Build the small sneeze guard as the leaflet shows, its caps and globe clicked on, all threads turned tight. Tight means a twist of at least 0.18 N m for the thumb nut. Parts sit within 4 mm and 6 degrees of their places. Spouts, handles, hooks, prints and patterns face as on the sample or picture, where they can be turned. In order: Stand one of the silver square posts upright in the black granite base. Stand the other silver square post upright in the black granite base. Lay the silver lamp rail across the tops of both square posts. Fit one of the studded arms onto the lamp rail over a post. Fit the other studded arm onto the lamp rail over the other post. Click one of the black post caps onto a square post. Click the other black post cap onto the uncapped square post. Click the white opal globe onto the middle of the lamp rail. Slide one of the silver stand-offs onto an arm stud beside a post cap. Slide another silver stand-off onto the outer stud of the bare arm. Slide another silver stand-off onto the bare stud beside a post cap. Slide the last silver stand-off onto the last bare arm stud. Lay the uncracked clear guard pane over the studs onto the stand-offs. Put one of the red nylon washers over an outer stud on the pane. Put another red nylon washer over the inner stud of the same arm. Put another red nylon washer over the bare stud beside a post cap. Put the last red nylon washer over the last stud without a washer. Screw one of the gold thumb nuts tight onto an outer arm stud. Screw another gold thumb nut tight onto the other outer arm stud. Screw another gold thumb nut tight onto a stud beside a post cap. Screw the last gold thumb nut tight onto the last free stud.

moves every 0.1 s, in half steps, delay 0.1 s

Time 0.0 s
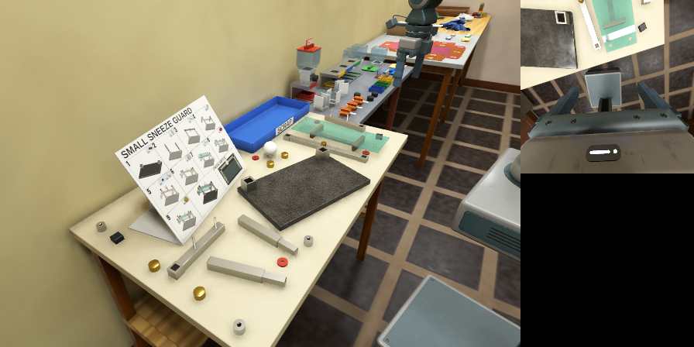C535 R611587491501600499573500568110e650486424

hold
R500494500
R500480500e500482500
R500462500e500464500
R500450500e501452499
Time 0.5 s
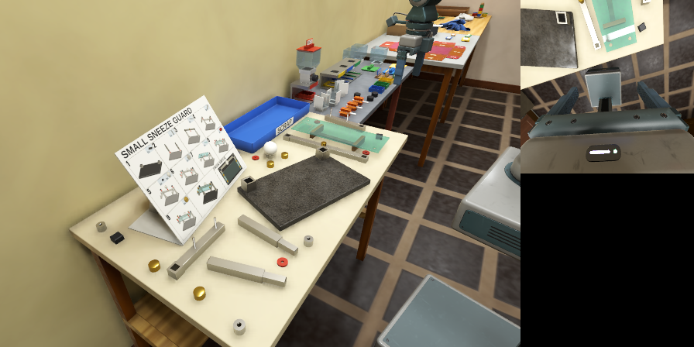C535 R610584491501600499573500568110e650485424

R500448500e503454497
R500452500e501456499
R500460500e499458501
R500472500e496460504
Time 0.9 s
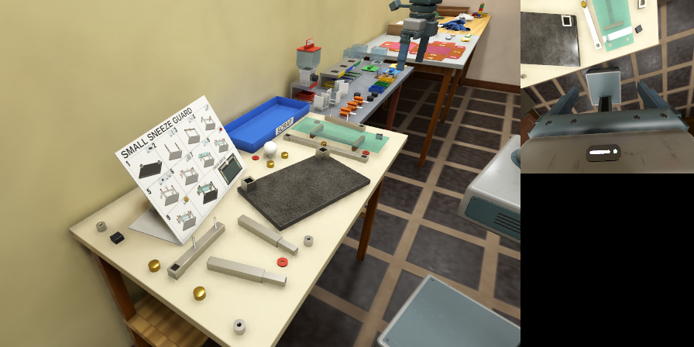C535 R610574491501600500573500568110e651476424

hold
hold
hold
hold
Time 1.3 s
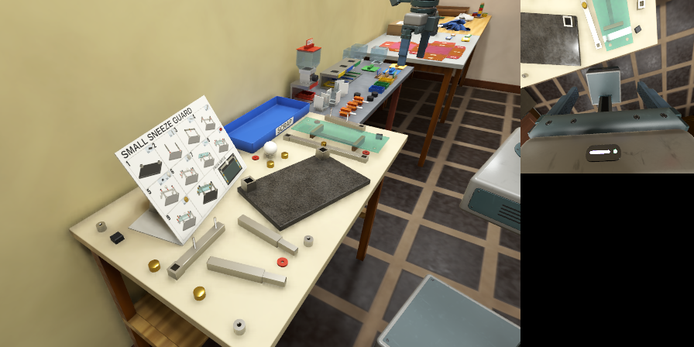C535 R610572491501600499573500568110e650471424

hold
B500500501
B500500507
B500500516
B500500528
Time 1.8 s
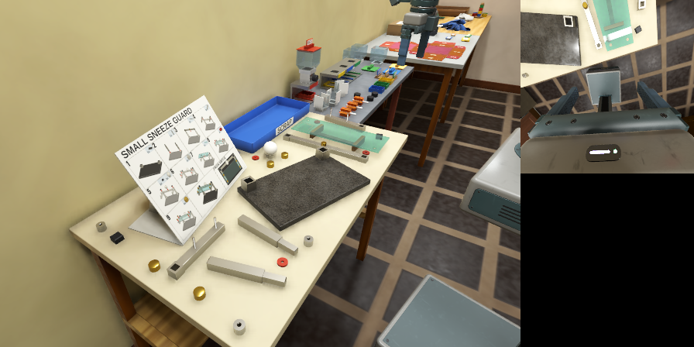C535 R609571490501600499572500570110e650471424

B500500539
R499500498 B500500549
B500500557
B500500564
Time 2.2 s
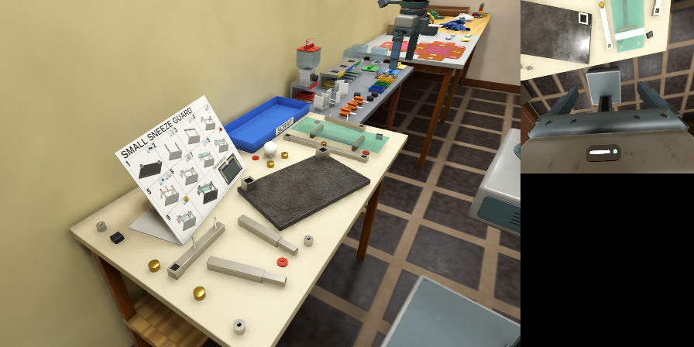C535 R597571480501600500562500578110e646471420

B500500570
R499498498 B500500576
B500500581
B500500585
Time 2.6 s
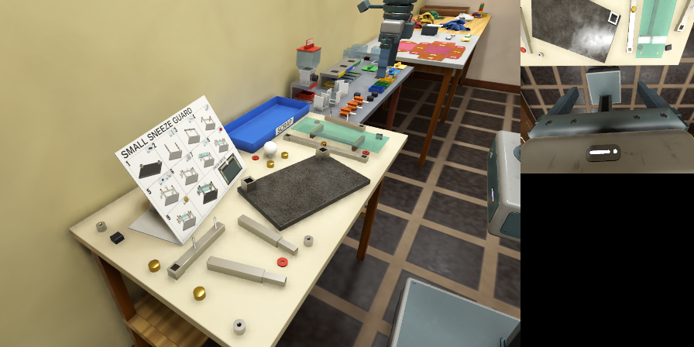C535 R580571461501600500544500590110e640471413

R500500500 B500500587
B500500586
B500500585
B500500582
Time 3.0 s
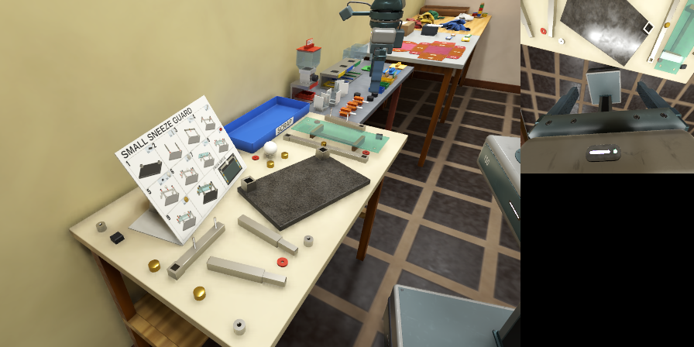C535 R566571435501600500521500598110e636471403

B500500579
B500500574
B500500567
B500500559
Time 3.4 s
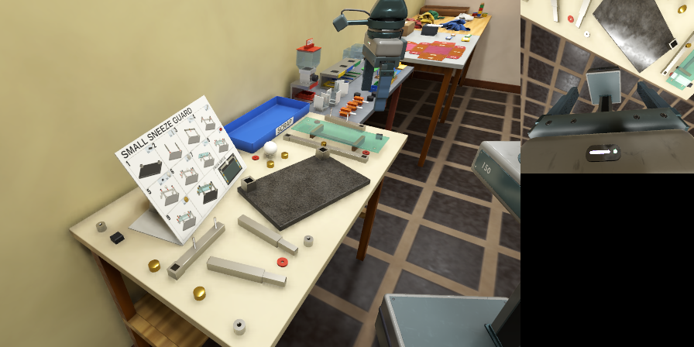C535 R559571413501600500502500600110e635471396

R500500502 B500500550
B500500542
B500500532
R500500502 B500500521
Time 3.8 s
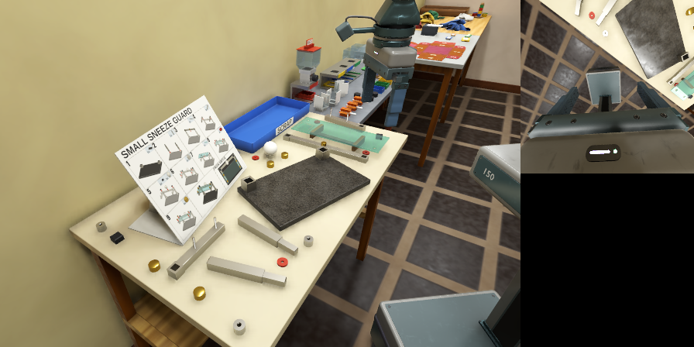C535 R557571396501600500488500599110e635471389

B500500510
R499500504 B504500502
B512500499
B523500499
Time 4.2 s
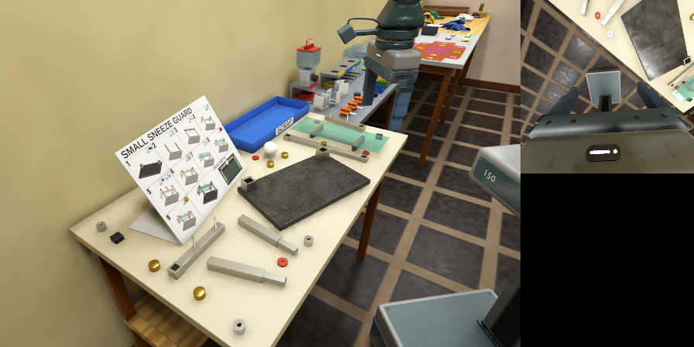C535 R556571394501600500486500599110e633471388

B534500500
B545500500
B553500500
B560500500
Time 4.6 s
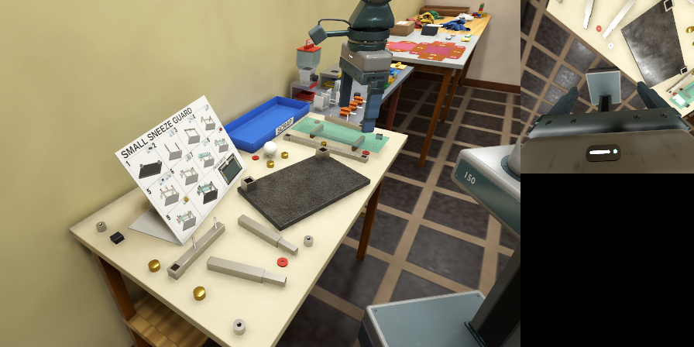C535 R542571392501600500486500599110e622471386

B565500501
R500500500 B569500501
B571500501
B571500501
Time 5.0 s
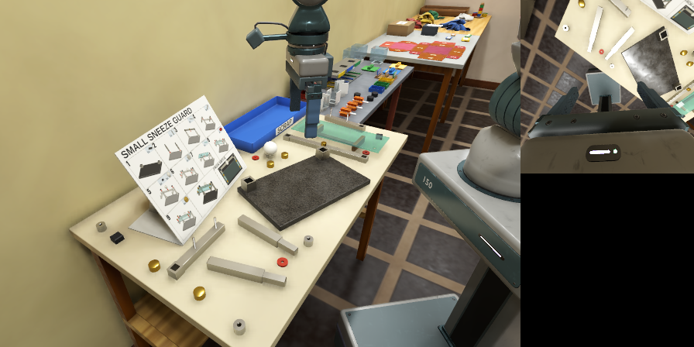C535 R511571387501600500486500599110e588471382

B569500501
B565500500
B559500500
B551500500
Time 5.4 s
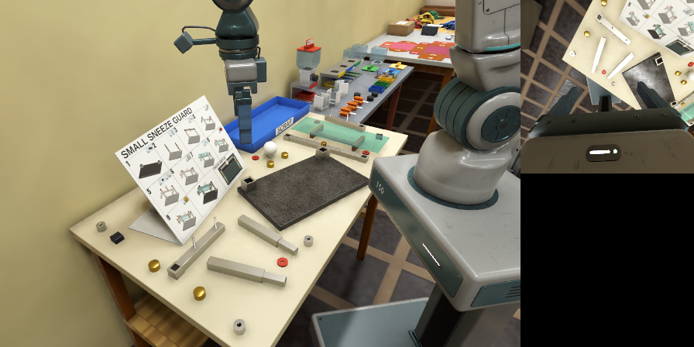C535 R487571384501600500486500599110e568471379

B542500501
B532500500
B521500500
B510500500
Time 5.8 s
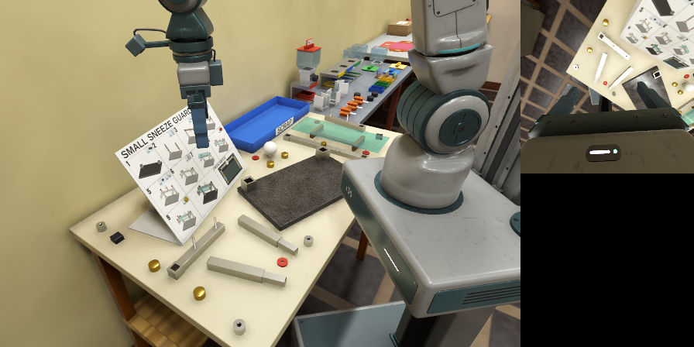C535 R471572381501600500485500599110e549471376

B503500497
B500500489
B499500478
B500500466
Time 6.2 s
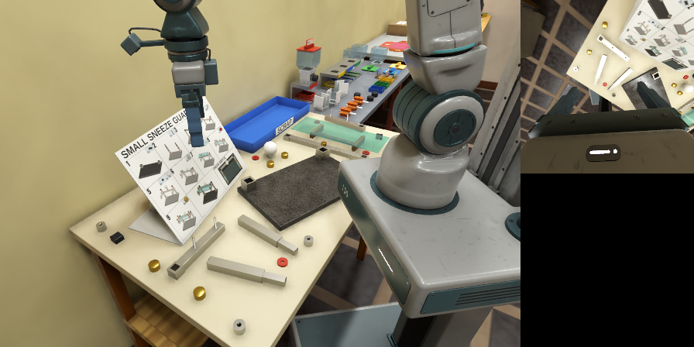C535 R470571383501600500487500599110e547471376

B500500457
R500500502 B500500448
R500500502 B500500441
B500500434
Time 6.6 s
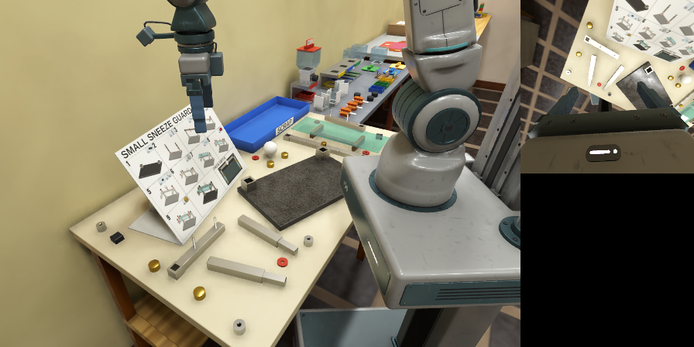C535 R472571401501600500502500600110e547471383

B500500429
B500500423
R502500502 B500500418
B500500415
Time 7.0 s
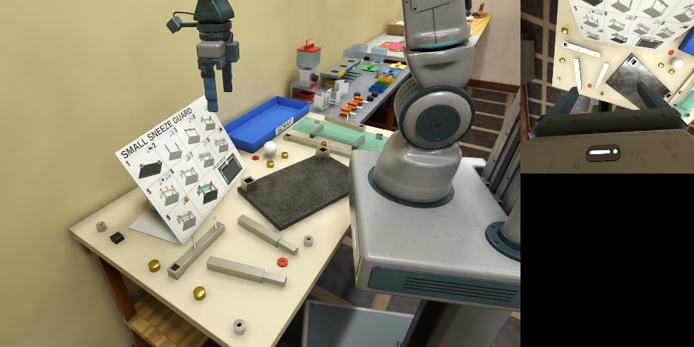C535 R478571422501600500520500598110e548471389

B500500413
B500500413
B500500413
B500500415
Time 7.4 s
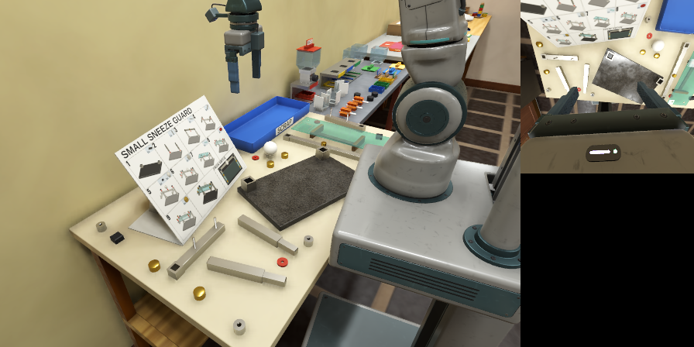C535 R492571448501600500543500590110e552471399

B500500418
B500500423
B500500429
B500500435
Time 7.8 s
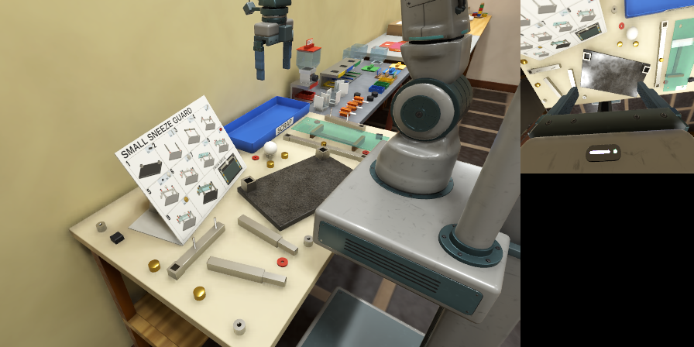C535 R512571471501600499565500576110e559471409

B500500442
R499500498 B500500451
B500500460
B500500470
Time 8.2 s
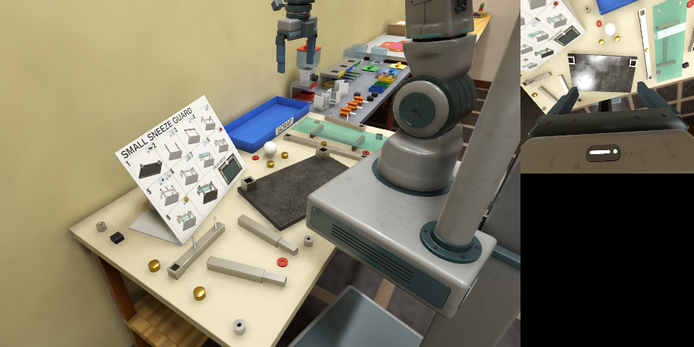C535 R525571480501600499574500567110e563471412

B500500479
R499500499 B500500489
hold
hold
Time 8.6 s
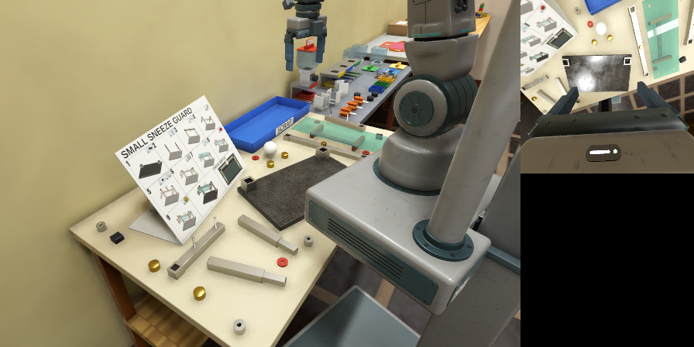C535 R531571483501600499578500563110e565471414

hold
hold
E497502
E479510
E451524
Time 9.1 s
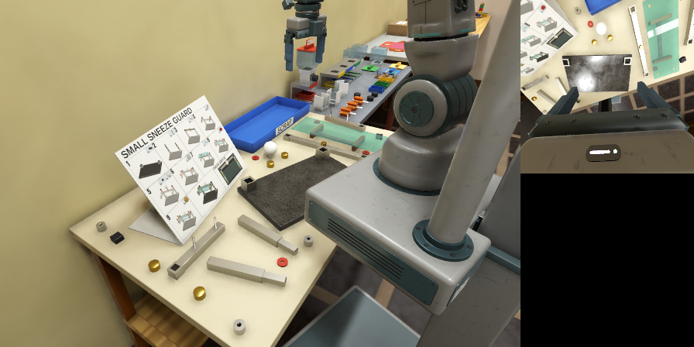C535 R530571483501600499578500563110e565471414

E424536
E415540
E430533
hold
